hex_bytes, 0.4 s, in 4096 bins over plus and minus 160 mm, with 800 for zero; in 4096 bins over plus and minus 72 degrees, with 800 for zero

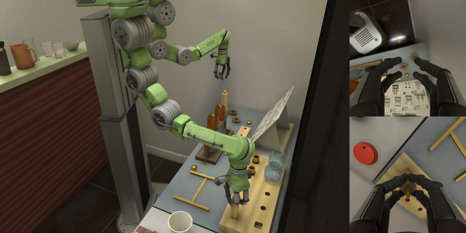R 182 787 678, 0 100 0, -29 0 96, 0, tips 19 -5 146, 18 8 146, -18 8 146, -18 -8 146. L 263 639 1543, 0 100 0, 69 0 72, 25, tips 18 20 146, 18 -20 146, -18 -20 147, -18 20 146. Base. Camera 878, -3 51 86, 100 6 0

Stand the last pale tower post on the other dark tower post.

7F08855C3800800800FFF7FF8197F38007D37E68007D47E68008327E7800800800800800800CE3800800800800800800800800800800800800800800800
